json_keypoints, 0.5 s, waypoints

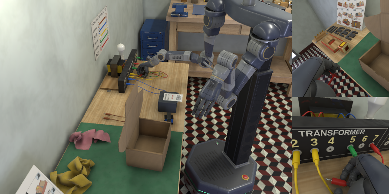R 435 -523 -4, 38 16 -91, 39 -92 0, 8, tips 19 30 106, 18 63 108, 6 44 74, -10 40 66, -21 39 60. L 448 303 305, 13 -17 -98, -78 -63 0, 96, tips 15 12 123, 21 -106 124, 4 -106 125, -13 -107 122, -28 -104 102. Base. Camera 1038 1193 1089, -29 -77 -57, -93 36 -1
{"right": {"points": [389.4, -541.9, 105.6, 429.8, -509.6, -3.6, 440.8, -535.5, -3.5], "thumb": [18.5, 30.4, 106.5], "index": [18.0, 63.5, 107.6], "middle": [6.2, 43.6, 74.3], "ring": [-9.7, 40.3, 66.1], "little": [-21.5, 38.7, 59.5]}, "left": {"points": [431.8, 323.9, 422.2, 402.7, 266.9, 305.3, 492.9, 339.8, 304.8], "thumb": [15.0, 12.0, 123.1], "index": [21.1, -105.7, 124.2], "middle": [4.0, -106.2, 125.3], "ring": [-12.6, -106.9, 121.5], "little": [-28.2, -104.4, 102.2]}, "base": [0.0, 0.0, 0.000]}

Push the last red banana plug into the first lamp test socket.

{"right": {"points": [390.5, -542.0, 103.9, 432.5, -511.8, -5.0, 441.0, -532.2, -5.1], "thumb": [18.0, 33.0, 105.6], "index": [19.1, 58.0, 107.0], "middle": [6.3, 43.7, 73.5], "ring": [-9.6, 40.5, 65.9], "little": [-21.2, 38.7, 59.5]}, "left": {"points": [431.5, 322.0, 422.5, 403.1, 265.8, 305.0, 493.3, 338.7, 305.6]}, "base": [-0.1, -0.1, 0.000]}
